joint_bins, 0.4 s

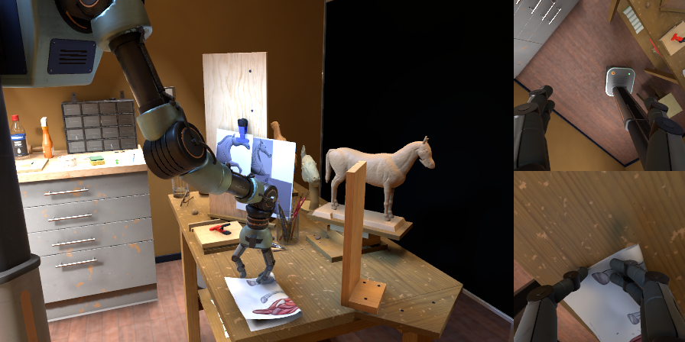R joints -7 24 68 34 -66 66, 326 -404 799, -2 11 -99, 20 -97 -11, 31, tips 0 -25 146, 12 23 146, -12 22 146. L joints 14 125 137 -55 76 -51, 314 328 1377, 0 0 -100, 0 -100 0, 126, tips 0 75 145, 12 -74 147, -12 -74 147. Torso joints 939. Camera -561 -846 1353, 87 42 -25, 43 -90 -1

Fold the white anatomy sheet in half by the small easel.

113 109 163 55 127 165 79 128 126 128 128 129 128 128 129 128 129 125 128 126 131 129 255 128 128 128 128 128 128 128 128 128 128
